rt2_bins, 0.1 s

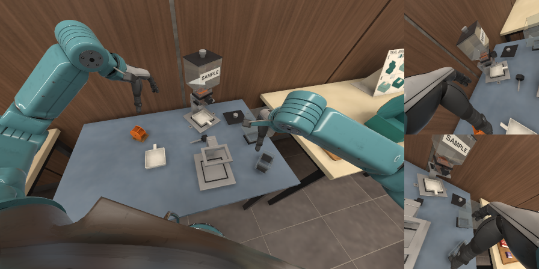R 464 -88 261, 0 0 -100, 100 0 0, 96, tips 15 -12 123, 21 106 124, 4 106 125. L 455 320 337, 0 0 -100, -100 0 0, 96, tips 15 12 123, 21 -106 124, 4 -106 125. Base. Camera 121 21 635, 60 17 -78, 28 -96 0

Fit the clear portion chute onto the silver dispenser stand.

0 128 128 119 128 128 128 0 128 128 128 128 128 128 128 128 128 128 128 119 128 128 128 0 128 128 128 128 128 128 128 128 128 128 128 128
